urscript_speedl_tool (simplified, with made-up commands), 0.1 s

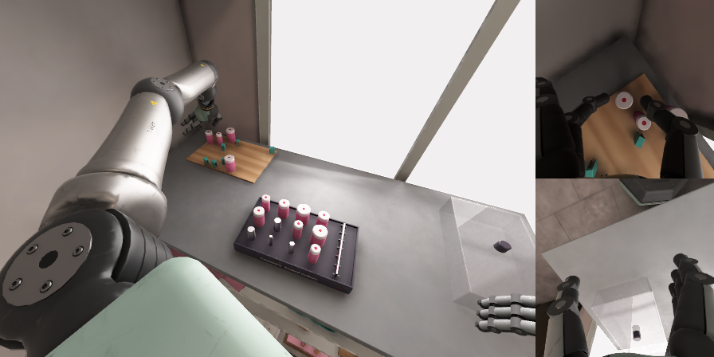R 451 440 58, 0 100 0, -76 0 65, 126, tips 0 -75 145, 23 74 147, 0 74 147, -23 74 147. L -273 483 853, -24 85 47, 90 2 43, 43, tips 0 31 145, 23 -99 133, 0 -29 146, -23 -102 129. Base. Head 40 44. Camera 589, 0 69 72, 100 0 0

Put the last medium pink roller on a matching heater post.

right: speedl(in_tool([0.000, 0.000, 0.000, 0.00, 0.00, 0.00]), a=5)
right: rq_move(0)
right: set_thumb([0.000, 0.000, 0.000])
right: set_index([0.000, 0.000, 0.000])
right: set_middle([0.000, 0.000, 0.000])
right: set_ring([0.000, 0.000, 0.000])
left: speedl(in_tool([0.000, 0.000, 0.000, 0.00, 0.00, 0.00]), a=5)
left: rq_move(169)
left: set_thumb([0.000, 0.000, 0.000])
left: set_index([0.000, 0.000, 0.000])
left: set_middle([0.000, 0.000, 0.000])
left: set_ring([0.000, 0.000, 0.000])
set_base([0.000, 0.000, 0.00])
set_head([0.00, 0.00])
